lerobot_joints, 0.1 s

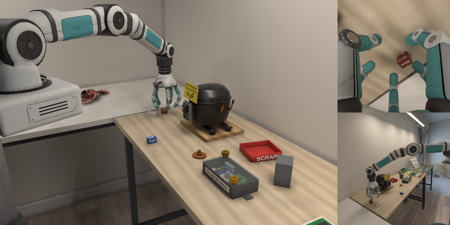R joints -16 79 39 0 62 -41, 759 200 62, -1 -1 -100, 55 84 -1, 73, tips 0 -45 147, 42 -14 147, 26 36 147, -26 36 146, -42 -14 147. Torso joints 831. Base. Camera -208 -804 550, 65 67 -36, 71 -71 -3
{"j1.pos": -15.9, "j2.pos": 79.2, "j3.pos": 39.5, "j4.pos": -0.2, "j5.pos": 62.0, "j6.pos": -40.8, "grip.pos": 46, "thumb_x.pos": 0.0, "thumb_y.pos": -44.5, "thumb_z.pos": 147.0, "index_x.pos": 42.0, "index_y.pos": -13.8, "index_z.pos": 146.9, "middle_x.pos": 26.1, "middle_y.pos": 35.8, "middle_z.pos": 146.5, "ring_x.pos": -26.2, "ring_y.pos": 36.1, "ring_z.pos": 146.4, "little_x.pos": -42.4, "little_y.pos": -13.8, "little_z.pos": 146.9, "t1.pos": 830.8, "forward.pos": 0.0, "left.pos": 0.0, "turn_left.pos": 0.0}

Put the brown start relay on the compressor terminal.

{"j1.pos": -15.9, "j2.pos": 80.2, "j3.pos": 39.4, "j4.pos": 0.0, "j5.pos": 60.4, "j6.pos": -41.3, "grip.pos": 46, "thumb_x.pos": 0.0, "thumb_y.pos": -44.6, "thumb_z.pos": 147.0, "index_x.pos": 42.1, "index_y.pos": -13.9, "index_z.pos": 146.8, "middle_x.pos": 26.5, "middle_y.pos": 36.2, "middle_z.pos": 146.5, "ring_x.pos": -26.3, "ring_y.pos": 36.1, "ring_z.pos": 146.3, "little_x.pos": -41.8, "little_y.pos": -13.6, "little_z.pos": 146.9, "t1.pos": 830.9, "forward.pos": 0.0, "left.pos": 0.0, "turn_left.pos": 0.0}
